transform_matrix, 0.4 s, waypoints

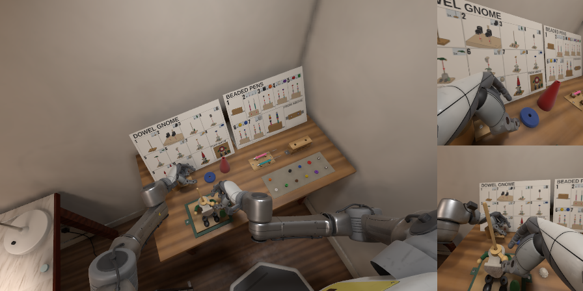R 516 -35 153, 22 56 -80, 93 -36 0, 17, tips 15 27 134, 16 74 135, 7 47 80, -11 44 72. L 702 -30 68, -26 -63 -73, -93 38 0, 27, tips 14 -21 134, 16 -81 135, 7 -47 80, -11 -44 71. Camera 239 44 983, 48 -24 -84, -56 -82 -9
right matrix: 0.288 0.933 0.217 0.516 0.747 -0.361 0.558 -0.035 0.599 0.002 -0.801 0.153; gripper: 0.017; thumb: 0.015 0.027 0.134; index: 0.016 0.074 0.135; middle: 0.007 0.047 0.080; ring: -0.011 0.044 0.072
left matrix: -0.272 -0.927 -0.259 0.702 -0.677 0.376 -0.633 -0.030 0.684 0.004 -0.730 0.068; gripper: 0.027; thumb: 0.014 -0.021 0.134; index: 0.016 -0.081 0.135; middle: 0.007 -0.047 0.080; ring: -0.011 -0.044 0.071

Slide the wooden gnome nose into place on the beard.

right matrix: 0.289 0.932 0.216 0.520 0.746 -0.361 0.559 -0.026 0.600 0.000 -0.800 0.135; gripper: 0.018; thumb: 0.014 0.027 0.134; middle: 0.006 0.048 0.080; ring: -0.011 0.043 0.071
left matrix: -0.272 -0.927 -0.260 0.702 -0.677 0.376 -0.632 -0.031 0.684 0.004 -0.730 0.068
